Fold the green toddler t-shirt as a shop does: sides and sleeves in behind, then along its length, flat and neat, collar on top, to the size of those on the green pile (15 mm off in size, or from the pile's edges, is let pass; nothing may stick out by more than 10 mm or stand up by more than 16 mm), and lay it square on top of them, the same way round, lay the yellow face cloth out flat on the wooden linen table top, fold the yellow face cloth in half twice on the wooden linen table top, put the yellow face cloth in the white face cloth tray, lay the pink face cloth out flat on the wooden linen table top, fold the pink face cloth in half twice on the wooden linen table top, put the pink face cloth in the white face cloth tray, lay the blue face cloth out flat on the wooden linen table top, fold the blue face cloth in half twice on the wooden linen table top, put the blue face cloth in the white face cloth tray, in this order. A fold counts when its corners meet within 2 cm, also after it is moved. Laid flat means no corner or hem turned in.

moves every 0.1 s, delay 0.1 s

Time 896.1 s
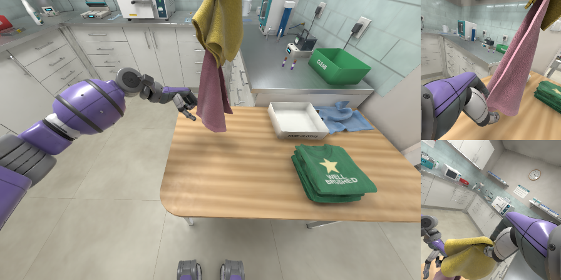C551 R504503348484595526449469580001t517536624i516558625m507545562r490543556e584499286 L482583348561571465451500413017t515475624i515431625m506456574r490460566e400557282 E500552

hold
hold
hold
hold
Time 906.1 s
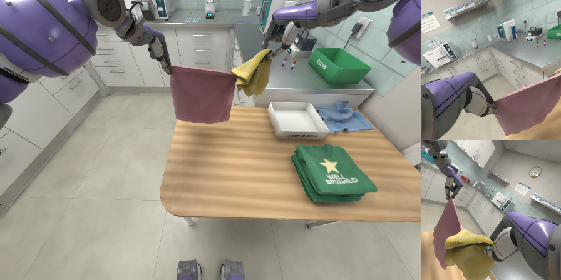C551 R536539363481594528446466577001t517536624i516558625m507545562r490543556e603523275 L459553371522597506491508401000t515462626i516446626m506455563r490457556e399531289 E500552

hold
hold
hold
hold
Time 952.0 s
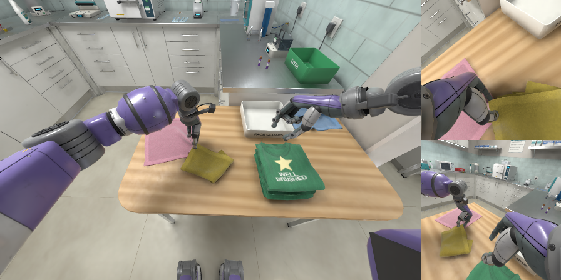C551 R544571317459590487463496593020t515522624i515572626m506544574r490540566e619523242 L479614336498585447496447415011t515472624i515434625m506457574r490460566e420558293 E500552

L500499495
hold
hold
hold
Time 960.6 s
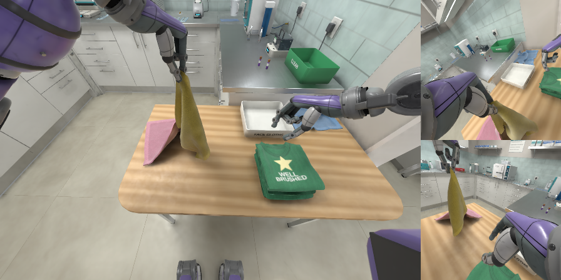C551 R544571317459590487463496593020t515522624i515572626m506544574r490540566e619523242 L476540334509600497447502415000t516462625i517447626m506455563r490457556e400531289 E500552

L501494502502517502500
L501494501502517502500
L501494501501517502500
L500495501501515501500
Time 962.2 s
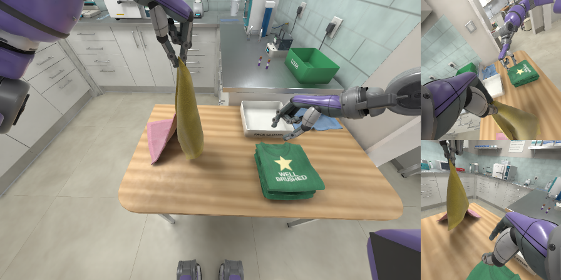C551 R544571317459590487463496593020t515522624i515572626m506544574r490540566e619523242 L477533336500600500403500474000t516462625i517447626m506455563r490457556e408528295 E500552

hold
hold
hold
hold
hold
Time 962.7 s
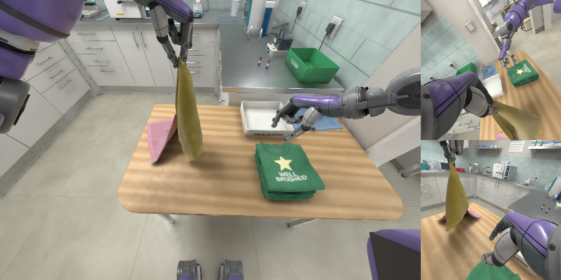C551 R544571317459590487463496593020t515522624i515572626m506544574r490540566e619523242 L477533336500600500403500474000t516462625i517447626m506455563r490457556e408528295 E500552

hold
hold
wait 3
L500500501
L500500502 B498500500
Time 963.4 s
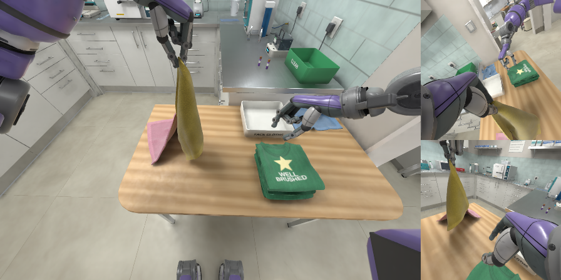C551 R544571317459590487463496593020t515522624i515572626m506544574r490540566e619523242 L477533336500600500403500474000t516462625i517447626m506455563r490457556e408528295 E500552

L500500504 B496500500
L499499506 B494499500
L499499508 B492499500
L499500510 B490499500
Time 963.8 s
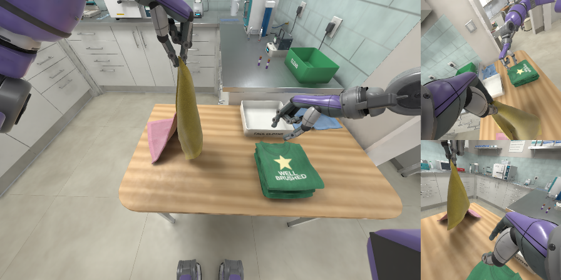C551 R545571317459590487463496593020t515522624i515572626m506544574r490540566e619523242 L476533338500600500403500474000t516462625i517447626m506455563r490457556e409528295 E500552

L499500511 B488499500
L497499512 B487498500
L498499514 B486498500
L499500516 B485498500
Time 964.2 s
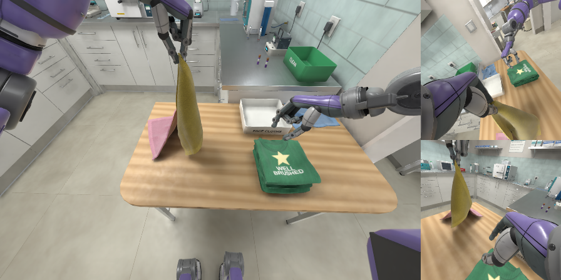C551 R545571317459590487463496593020t515522624i515572626m506544574r490540566e619523242 L476533342500600500403500474000t516462625i517447626m506455563r490457556e411527296 E500552

L499500517 B484498500
L497500517 B483498500
L497500517 B483498500
L498500517 B483497500
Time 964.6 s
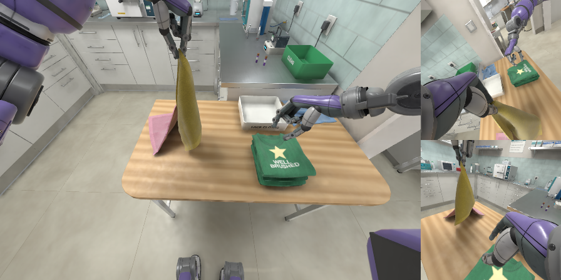C551 R544571317459590487463496593020t515522624i515572626m506544574r490540566e619523241 L475533350500600500403500474000t516462625i517447626m506455563r490457556e415525297 E500552

L498500517 B483497500
L498500517 B484498500
L498500515 B485498500
L498500514 B486498500
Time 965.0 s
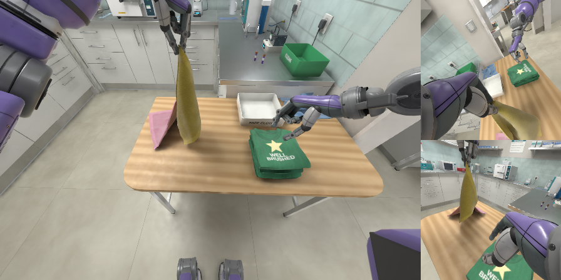C551 R544571317459590487463496593020t515522624i515572626m506544574r490540566e619523242 L474533356500600500403500474000t516462625i517447626m506455563r490457556e418523300 E500552

L498500514 B487498500
L499499511 B489499500
L498500510 B490499500
L499500508 B492499500
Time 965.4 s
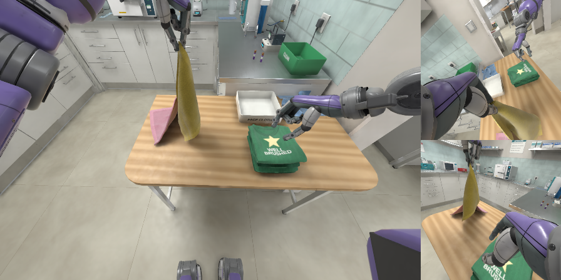C551 R544571317459590487463496593020t515522624i515572626m506544574r490540566e619523242 L473533361500600500403500474000t516462625i517447626m506455563r490457556e423521301 E500552

L499500506 B494499500
L500500504 B496500500
hold
hold
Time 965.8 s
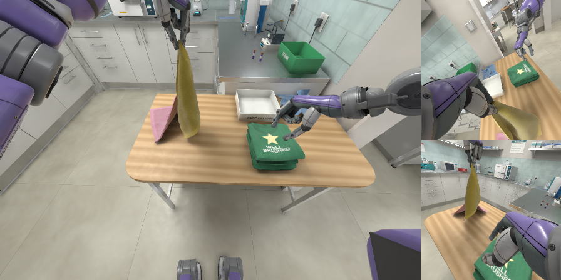C551 R544571317459590487463496593020t515522624i515572626m506544574r490540566e619523242 L473533364500600500403500474000t516462625i517447626m506455563r490457556e425519301 E500552

hold
hold
hold
hold
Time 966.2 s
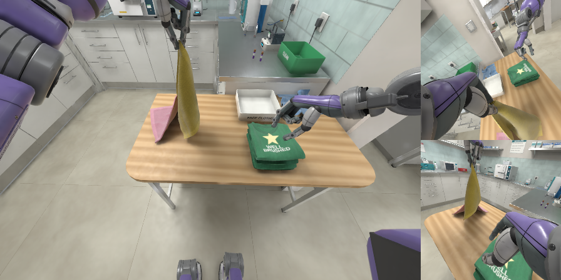C551 R544571317459590487463496593020t515522624i515572626m506544574r490540566e619523242 L473533364500600500403500474000t516462625i517447626m506455563r490457556e425519301 E500552

hold
hold
hold
L500501499500498500500
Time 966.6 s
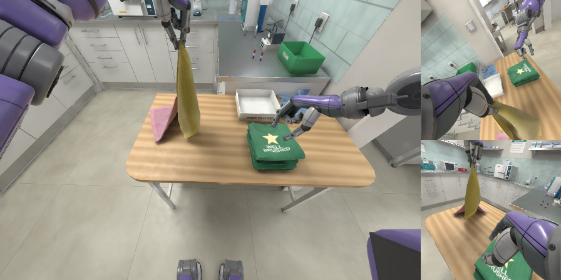C551 R544571317459590487463496593020t515522624i515572626m506544574r490540566e619523242 L473533364500600500403500474000t516462625i517447626m506455563r490457556e425519301 E500552

L500501497500497500500
L500502496499496500500
L500503495499495499500
L500504495499494499500
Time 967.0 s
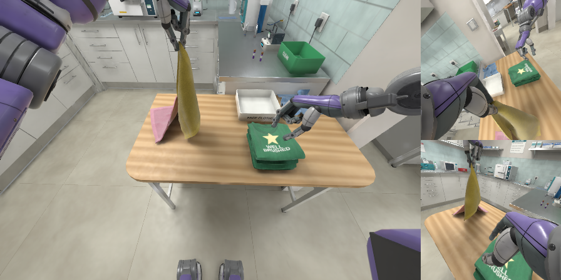C551 R544571317459590487463496593020t515522624i515572626m506544574r490540566e619523242 L473534363500600499405500470000t516462625i517447626m506455563r490457556e423521301 E500552

L500504495500494499500
L500504494499494500500
L501505494499494500500
L501507493499493499500
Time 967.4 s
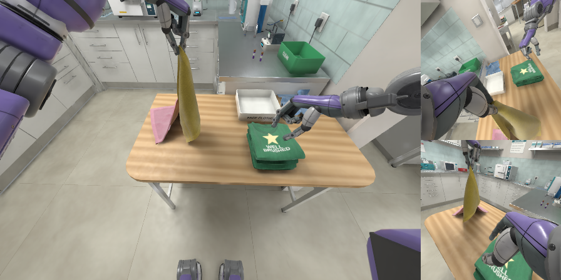C551 R544571317459590487463496593020t515522624i515572626m506544574r490540566e619523242 L473535360501600499408500462000t516462625i517447626m506455563r490457556e419524300 E500552

L500508492499493499500
L500508492499492499500
L500509491499492500500
L500510490499492500500
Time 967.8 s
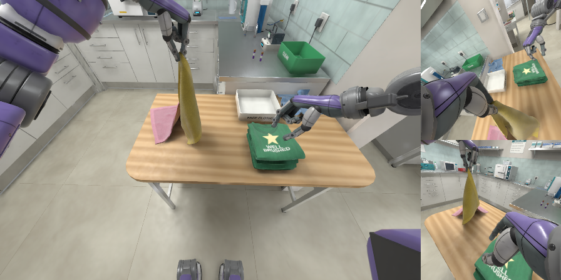C551 R544571317459590487463496593020t515522624i515572626m506544574r490540566e619523242 L473539357502600498412501452000t516462625i517447626m506455563r490457556e415528298 E500552

L500511490499492499500
L500511489499492499500
L500512489498491499500
L500513489498490499500
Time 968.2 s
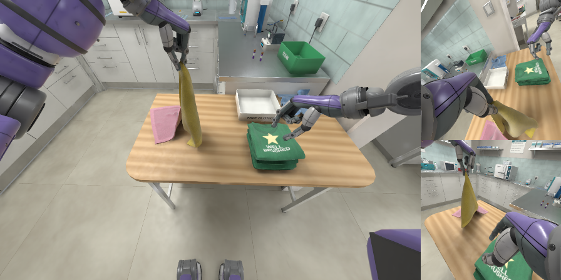C551 R544571317459590487463496593020t515522624i515572626m506544574r490540566e619523242 L473543353503600497418500442000t516462625i517447626m506455563r490457556e410532295 E500552

L500515488498491499500
L500514488499491499500
L500515487499491499500
L500516486499491499500
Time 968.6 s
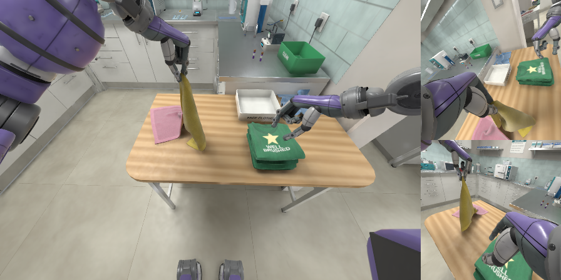C551 R544571317459590487463496593020t515522624i515572626m506544574r490540566e619523242 L474549348505600495427500432000t515462625i517447626m506455563r490457556e405536292 E500552

L500518485500491498500e485509488
L500520484500491498500
L499521484500491498500
L499523484500491498500
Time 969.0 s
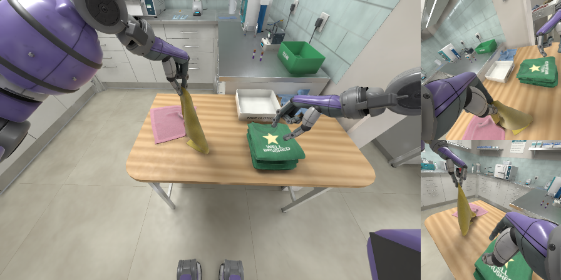C551 R544571317459590487463496593020t515522624i515572626m506544574r490540566e619523242 L474558341508600496438502422000t515462625i517447626m506455563r490457556e398542286 E500552

L499525483500491498500
L499525482500491498500
L499525483500491498500
L499525484500492498500
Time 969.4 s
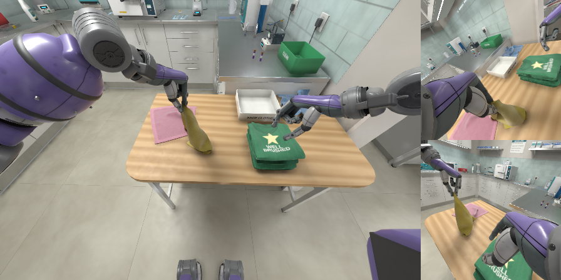C551 R544571317459590487463496593020t515522624i515572626m506544574r490540566e619523242 L473567335511599498447504415000t515462625i517447626m506455563r490457556e394546282 E500552

L499526485499492498500
L499525485500492497500
L498523486500493498500
L498522486501495498500
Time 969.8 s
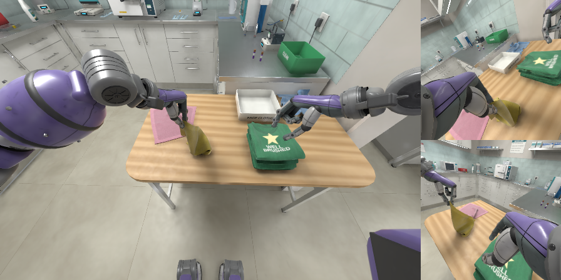C551 R544571317459590487463496593020t515522624i515572626m506544574r490540566e619523242 L473577329515599499458506410000t514462625i517447626m506455563r490457556e391552276 E500552

L498522487501496498500
L498522488501496498500
L498521489501496498500
L498521490501497498500
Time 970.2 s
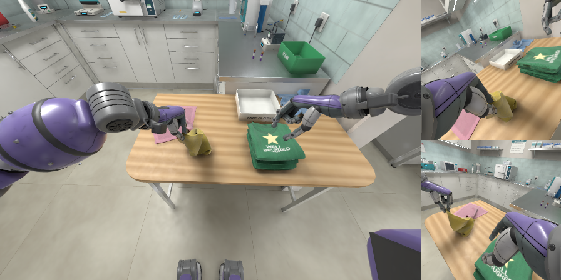C551 R544571317459590487463496593020t515522624i515572626m506544574r490540566e619523242 L472586324518598501464508407000t514462625i517447626m506455563r490457556e388556270 E500552

L498520490502497498500
L498520491502497498500e494505486
L498519491501497498500
L498517492501497498500
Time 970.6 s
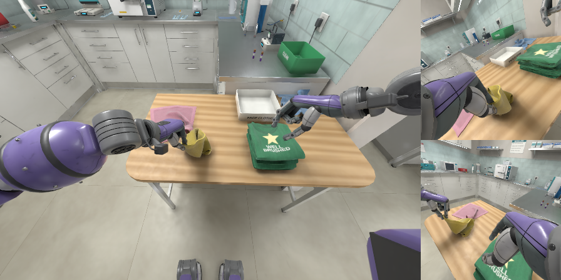C551 R544571317459590487463496593020t515522624i515572626m506544574r490540566e619523242 L471595320521598505469511406000t514462625i517447626m506455563r490457556e385560263 E500552

L499516492501497498500
L499515493501497498500
L499514494
L499513495501498499500
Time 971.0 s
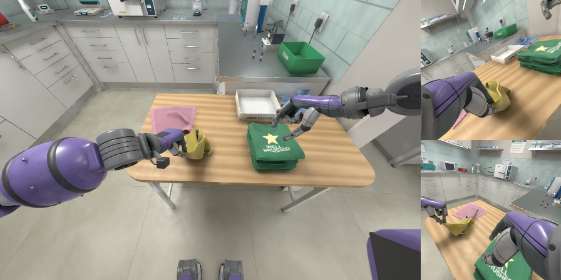C551 R544572317459590487463496593020t515522624i515572626m506544574r490540566e619523242 L471601317523597507472513405000t514462625i517447626m506455563r490457556e384562259 E500552

L499511496
L499507497
hold
hold
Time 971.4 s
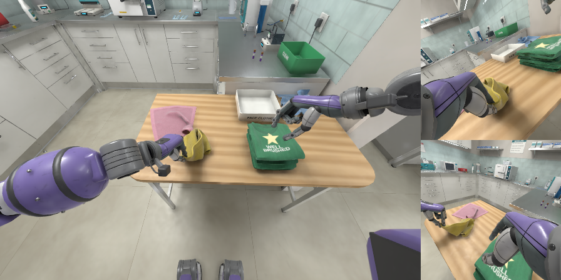C551 R544572317459590487463496593020t515522624i515572626m506544574r490540566e619523242 L471604316523597508474514405000t514461625i517447626m506455563r490457556e384564256 E500552

hold
hold
hold
hold
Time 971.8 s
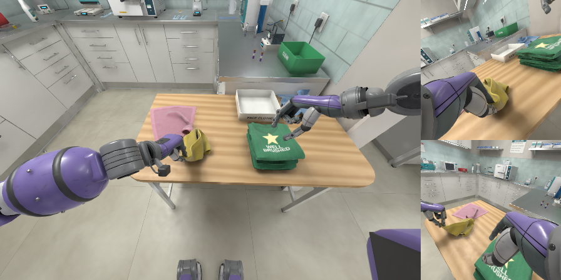C551 R544572317459590487463496593020t515522624i515572626m506544574r490540566e619523242 L471604316523597508474514405000t514461625i517447626m506455563r490457556e384564256 E500552

hold
hold
hold
hold
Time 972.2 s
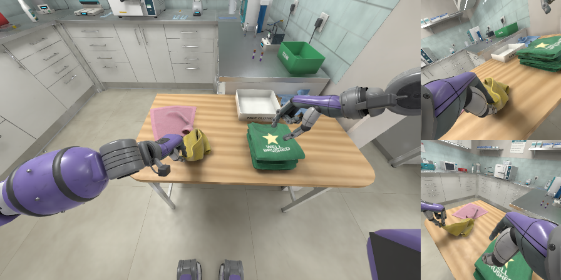C551 R544572317459590487463496593020t515522624i515572626m506544574r490540566e619523242 L471604316523597508474514405000t514461625i517447626m506455563r490457556e384564256 E500552

hold
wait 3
R501500500
R503500501
R507500501500501499500
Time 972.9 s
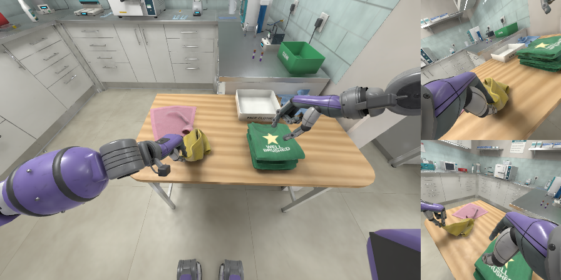C551 R545572317459590487463496593020t515522624i515572626m506544574r490540566e619523242 L471604316523597508474514405000t514461625i517447626m506455563r490457556e384564256 E500552

R510500502500502499500
R514500502501503499500
R517500502501504499500
R520501502501504498500
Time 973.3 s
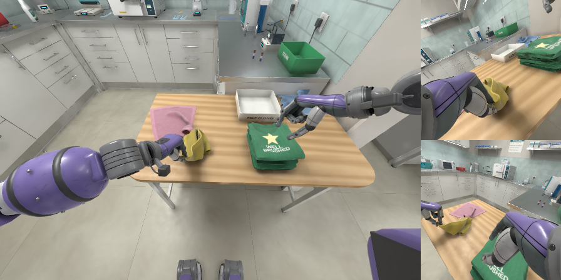C551 R548572318460591489465496594020t515522624i515572626m506544574r490540566e619524240 L471604316523597508474514405000t514461625i517447626m506455563r490457556e384564256 E500552

R522501503500504498500
R523502503500504499500
R524502502500504500500
R524503501501504500500e501511486
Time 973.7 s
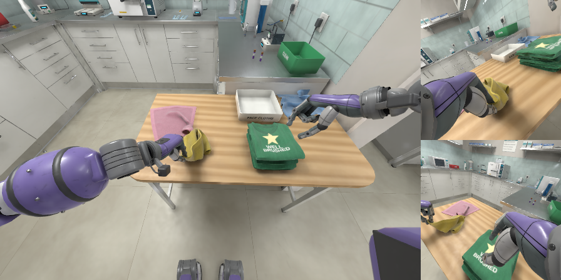C551 R559572319461592492471496596020t515522624i515572626m506544574r490540566e620527234 L471604316523597508474514405000t514461625i517447626m506455563r490457556e384564256 E500552

R522505500501504500500e500511487
R520507500500504501500e500520489 Le500501500
R517507501500503503500e498524492
R513509502500501504500e497530495
